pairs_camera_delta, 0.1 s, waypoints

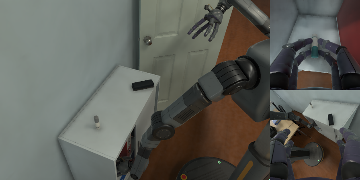R 386 -325 1298, -62 78 6, -29 -30 91, 151, tips 22 -87 176, 22 87 176, -22 87 176, -22 -87 176. L -155 524 1477, -73 31 61, 32 -64 70, 14, tips 22 16 176, 22 -17 176, -22 -20 177, -22 20 177. Camera 1883, 0 -74 -68

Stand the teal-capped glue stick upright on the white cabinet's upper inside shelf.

R: position x=-1 y=+0 z=+0 | L: position x=+0 y=-15 z=-14 rotation rx=-0.2 ry=+0.3 rz=-0.3 grip=-1 index index_x=+0 index_y=+0 index_z=+0 middle middle_x=+0 middle_y=+12 middle_z=-4 ring ring_x=+0 ring_y=-11 ring_z=-4
